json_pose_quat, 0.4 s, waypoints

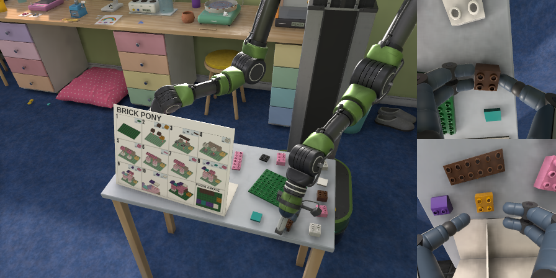R 445 -588 54, -1 1 -100, 3 100 1, 43, tips 0 -31 130, 12 29 131, -12 29 131. L 642 -77 5, 0 0 -100, 95 -30 0, 29, tips 0 24 129, 12 -23 131, -12 -23 131. Base. Camera 1244 -96 848, -72 -26 -65, -30 95 -5
{"right": {"position": [0.445, -0.588, 0.054], "rotation": [0.003, -0.013, -1.000, -0.004], "gripper": 0.043, "thumb": [0.000, -0.031, 0.130], "index": [0.012, 0.029, 0.131], "middle": [-0.012, 0.029, 0.131]}, "left": {"position": [0.642, -0.077, 0.005], "rotation": [0.001, 0.807, 0.591, -0.001], "gripper": 0.029, "thumb": [0.000, 0.024, 0.129], "index": [0.012, -0.023, 0.131], "middle": [-0.012, -0.023, 0.131]}, "base": [0.000, 0.000, 0.000]}

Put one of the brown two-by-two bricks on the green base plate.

{"right": {"position": [0.446, -0.590, 0.046], "rotation": [0.000, -0.011, -1.000, -0.002], "index": [0.012, 0.030, 0.131], "middle": [-0.012, 0.030, 0.131]}, "left": {"gripper": 0.013, "thumb": [0.000, 0.018, 0.127], "index": [0.012, -0.019, 0.129], "middle": [-0.012, -0.019, 0.129]}}
